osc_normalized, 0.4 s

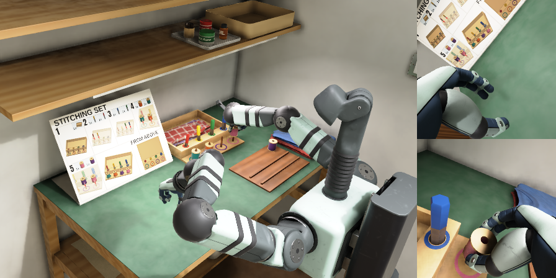R 668 -346 71, 45 -9 -89, -21 -98 -1, 29, tips 12 17 104, 20 58 105, 5 60 106, -9 36 47. L 437 241 130, 0 0 -100, -100 -1 0, 40, tips 12 -14 104, 20 -66 105, 6 -66 105, -8 -34 56. Base. Camera -282 959 976, 55 -66 -51, -74 -67 7

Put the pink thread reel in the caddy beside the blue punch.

[0.002, -0.001, -0.173, 0.000, 0.000, 0.000, 0.64, 0.000, 0.000, 0.000, 0.000, 0.000, 0.000, 0.000, 0.000, 0.000, 0.000, 0.000, 0.000, 0.003, 0.000, -0.001, 0.000, 0.000, 0.000, 0.02, 0.000, 0.000, 0.000, 0.000, 0.000, 0.000, 0.000, 0.000, 0.000, 0.000, 0.000, 0.000, 0.000, 0.000, 0.000]
